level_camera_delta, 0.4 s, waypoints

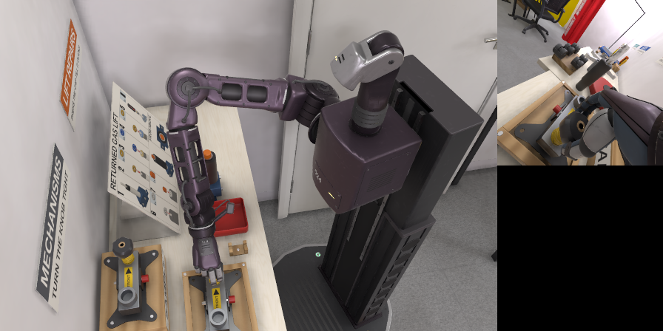R -94 1057 503, -1 100 0, 22 0 -98, 48, tips 13 5 105, 20 66 105, 5 67 105, -8 33 55, -18 33 50. Base. Camera 1190, 0 78 62, 100 1 0

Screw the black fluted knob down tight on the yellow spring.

R499500501500500500481t502535493i498482497m500483496r500500497l501500497 B500500500
